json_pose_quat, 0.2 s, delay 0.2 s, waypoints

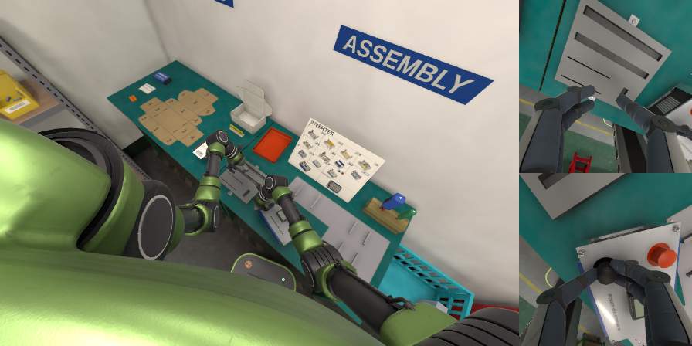R 405 113 85, 9 -8 -99, 72 -68 12, 16, tips 0 -18 144, 12 15 145, -12 17 145. L 517 307 149, 0 -1 -100, 5 -100 1, 30, tips 0 24 146, 12 -23 146, -12 -23 146. Base. Camera 95 26 1015, 45 17 -87, 36 -93 0
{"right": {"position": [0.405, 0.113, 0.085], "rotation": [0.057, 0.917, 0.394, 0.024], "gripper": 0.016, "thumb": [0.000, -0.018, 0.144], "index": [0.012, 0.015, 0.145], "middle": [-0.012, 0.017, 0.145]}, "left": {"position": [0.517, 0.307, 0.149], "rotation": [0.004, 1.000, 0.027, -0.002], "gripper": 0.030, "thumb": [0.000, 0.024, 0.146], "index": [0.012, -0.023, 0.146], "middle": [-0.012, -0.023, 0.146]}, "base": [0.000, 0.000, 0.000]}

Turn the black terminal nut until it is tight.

{"right": {"position": [0.406, 0.112, 0.085], "rotation": [0.056, 0.991, -0.120, -0.006], "gripper": 0.003, "thumb": [0.000, 0.001, 0.135], "index": [0.012, 0.003, 0.140], "middle": [-0.012, 0.002, 0.140]}, "left": {"rotation": [0.003, 1.000, 0.025, -0.002], "thumb": [0.000, 0.025, 0.145], "index": [0.012, -0.023, 0.147], "middle": [-0.012, -0.023, 0.147]}}
